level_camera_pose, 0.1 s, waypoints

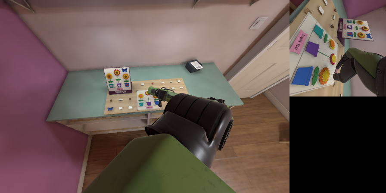R 79 701 488, 27 80 53, -91 2 42, 8, tips 14 30 124, 15 61 125, 7 44 68, -10 41 61. Base. Head -46 57. Camera 756, 0 84 54, 100 0 0
R520675372527580553409502542008t500500500i500500500m500500500r500500500 B500500500 E500500

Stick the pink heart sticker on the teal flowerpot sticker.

R506675359521587545413496548000t500503500i500496499 E503500
